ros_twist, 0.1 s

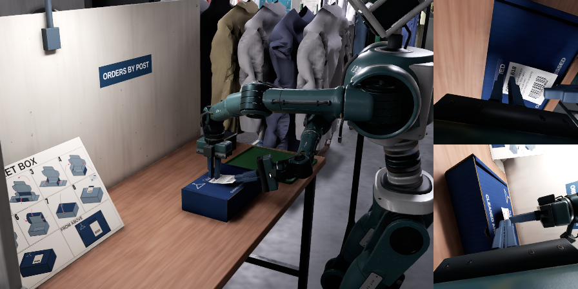R 456 21 94, 95 16 -26, 27 -5 96, 0. L 545 5 90, 0 -1 -100, -98 19 0, 12. Base. Camera 69 1440 738, 29 -90 -34, -95 -31 1

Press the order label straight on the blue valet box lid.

right_twist: {linear: {x: 0.000, y: 0.000, z: 0.000}, angular: {x: 0.00, y: 0.00, z: 0.00}}
right_gripper: {position: 0.000}
left_twist: {linear: {x: 0.000, y: 0.000, z: 0.000}, angular: {x: 0.00, y: 0.00, z: 0.00}}
left_gripper: {position: 0.012}
cmd_vel: {linear: {x: 0.000, y: 0.000}, angular: {z: 0.00}}
